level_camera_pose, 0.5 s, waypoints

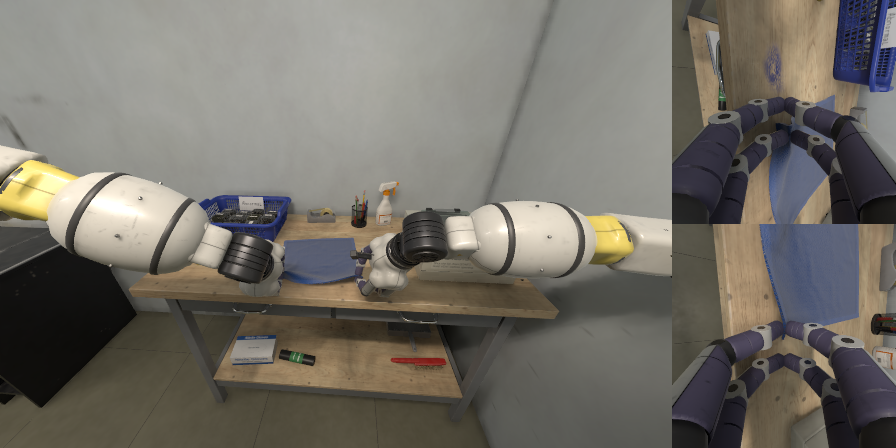R 107 517 584, -22 80 55, 7 -55 83, 0, tips 30 -11 235, 29 13 236, -29 9 234, -29 -9 235. L -223 512 594, -13 71 69, 5 -69 72, 0, tips 30 10 235, 29 -9 236, -29 -3 232, -29 23 234. Camera 558, 0 47 88, 100 0 0
R527629396478580555507445583000t500500500i500500500m500500500r500500500 L444628399487571569505431572000t500500500i500500500m500500500r500500500

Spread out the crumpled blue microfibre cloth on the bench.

R527630396478581554506446584000t499525487i500463480m500466481r500534482 L444628398486572568505432573000t500474487i500537479m500528485r500469486
